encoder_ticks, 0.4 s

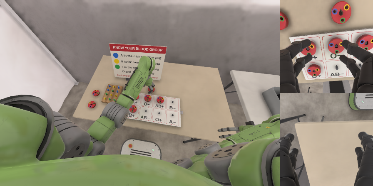R joints 60 -28 81 54 128 138 -22, 271 -528 109, 0 0 -100, 1 100 0, 126, tips 18 -74 147, 18 74 147, -18 74 147, -18 -74 147. L joints -20 -3 66 44 129 136 -129, 512 38 109, 0 0 -100, -14 -99 0, 62, tips 19 39 146, 18 -39 147, -18 -39 147, -18 39 147. Torso joints 735. Base. Camera 98 8 766, 49 8 -87, 16 -99 0
2732,1733,2975,2662,3500,3618,1795,126,18,-74,147,18,74,147,-18,74,147,-18,-74,147,1820,2012,2798,2547,3519,3593,585,62,19,39,146,18,-39,147,-18,-39,147,-18,39,147,735,0,0,2048

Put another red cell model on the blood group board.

2728,1727,2978,2667,3497,3620,1797,126,18,-74,147,18,74,147,-18,74,147,-18,-74,147,1824,2012,2797,2547,3521,3591,583,63,19,39,146,18,-39,147,-18,-39,147,-18,38,147,735,-28,-63,2048
